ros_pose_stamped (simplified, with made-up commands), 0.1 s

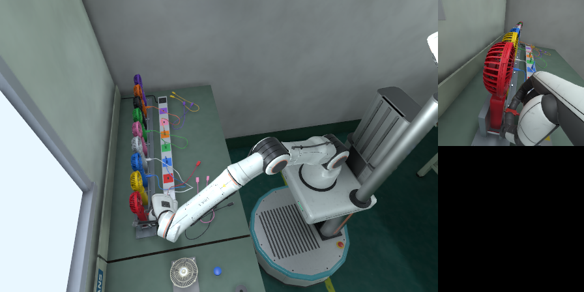R 837 -20 62, 43 -14 -89, -22 -97 5, 0, tips 28 53 154, 26 80 156, 9 64 89, -14 61 79, -31 59 72. Base. Camera 663 539 1137, -15 -62 -77, -97 25 -1
pose: {position: {x: 0.8368, y: -0.0204, z: 0.0621}, orientation: {x: 0.967, y: -0.102, z: 0.228, w: 0.048}}
gripper: {position: 0.0000}
thumb: {thumb_x: 0.0280, thumb_y: 0.0532, thumb_z: 0.1539}
index: {index_x: 0.0261, index_y: 0.0802, index_z: 0.1562}
middle: {middle_x: 0.0093, middle_y: 0.0642, middle_z: 0.0889}
ring: {ring_x: -0.0142, ring_y: 0.0606, ring_z: 0.0793}
little: {little_x: -0.0311, little_y: 0.0593, little_z: 0.0724}
base: {forward: 0.0000, left: 0.0000, turn_left: 0.000}

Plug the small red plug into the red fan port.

pose: {position: {x: 0.8339, y: -0.0188, z: 0.0619}, orientation: {x: 0.967, y: -0.102, z: 0.228, w: 0.048}}
thumb: {thumb_x: 0.0288, thumb_y: 0.0692, thumb_z: 0.1460}
index: {index_x: 0.0293, index_y: 0.0634, index_z: 0.1465}
middle: {middle_x: 0.0093, middle_y: 0.0636, middle_z: 0.0892}
ring: {ring_x: -0.0146, ring_y: 0.0603, ring_z: 0.0791}
little: {little_x: -0.0303, little_y: 0.0589, little_z: 0.0730}
base: {forward: -0.0001, left: -0.0001, turn_left: 0.000}
